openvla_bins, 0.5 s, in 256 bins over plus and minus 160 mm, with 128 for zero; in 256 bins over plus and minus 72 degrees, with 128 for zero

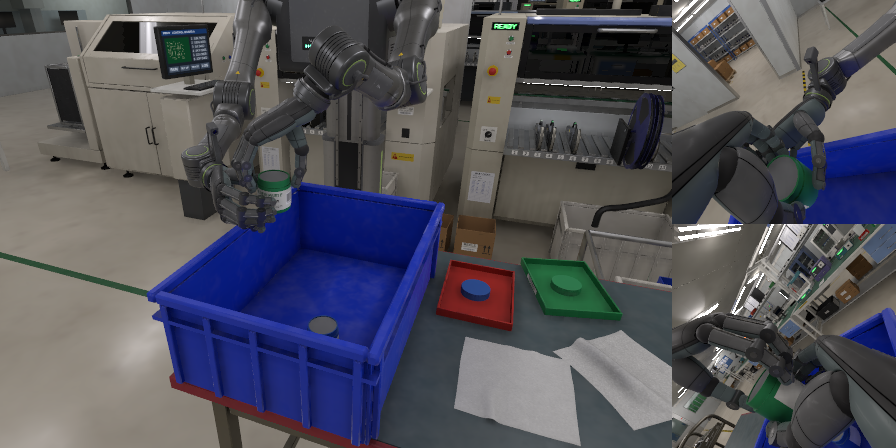R -115 -56 831, 97 16 -18, -23 48 -85, 54, tips 16 25 148, 24 97 149, 4 97 149, -15 92 145, -33 104 131. L -113 -82 814, -2 87 49, 100 1 2, 60, tips 18 -18 148, 25 -97 150, 4 -95 149, -15 -94 145, -33 -91 130. Camera 1402, 0 -89 -45

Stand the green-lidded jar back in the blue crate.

128 128 128 128 128 128 88 129 128 128 128 128 128 128 128 128 128 128 128 128 128 128 128 128 128 128 128 128 88 131 96 119 127 146 126 129 135 126 128 129 128 128 124 128
